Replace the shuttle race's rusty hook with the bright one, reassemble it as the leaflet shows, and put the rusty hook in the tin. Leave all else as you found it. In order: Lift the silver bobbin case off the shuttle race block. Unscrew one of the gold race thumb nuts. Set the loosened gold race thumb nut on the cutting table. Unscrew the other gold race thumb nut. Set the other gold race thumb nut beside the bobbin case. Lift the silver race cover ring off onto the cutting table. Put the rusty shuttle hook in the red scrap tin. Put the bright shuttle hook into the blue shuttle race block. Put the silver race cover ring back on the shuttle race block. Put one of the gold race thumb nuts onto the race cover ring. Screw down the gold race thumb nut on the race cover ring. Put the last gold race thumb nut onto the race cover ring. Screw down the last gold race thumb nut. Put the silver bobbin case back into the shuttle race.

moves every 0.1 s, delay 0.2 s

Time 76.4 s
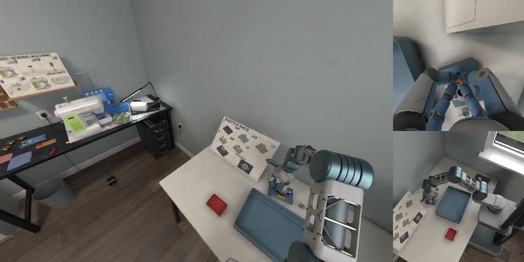C538 R622685353500600500600500507012t500484657i515500657m500516657r484500657e598575302

R501499500500439500500
R501499500500439501500
R500499500500439500500
R500499500500439500500
R501499500500438500500
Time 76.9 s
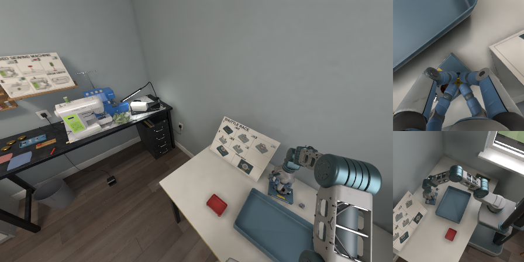C538 R622685353500600500537500593012t500484657i515500657m500515657r484500657e600576300

R501499500500438500500
R500499500500439500500
R500499500500439499500
R501499500500438499500
R501499500500438500500
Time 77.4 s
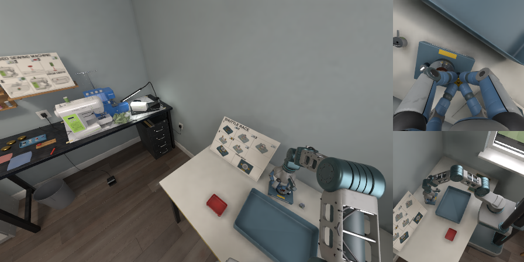C538 R622685353500600500433500574012t500484657i515500657m500516657r485500657e602578298

R501499500500439500500
R501499500500439500500
R500499500500439500500
R500499500500443500500t500508496i487500493m500486493r513500493
R500499500501463500500t500503499i495500498m500495498r504500498
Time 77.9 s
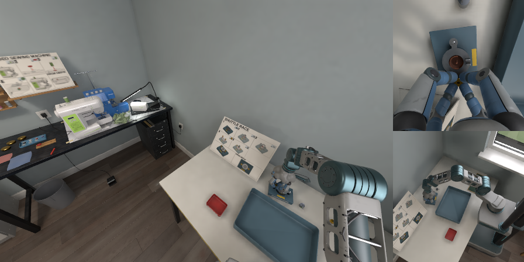C538 R622685353500600500404500471012t500484657i515500657m500516657r484500657e603579297

Rt500499500i501500500m500501500r499500500
Rt500497500i503500500m500503500r497500500
R500500500500500500500t500495500i505500500m500504500r496500500
hold
Rt500498500
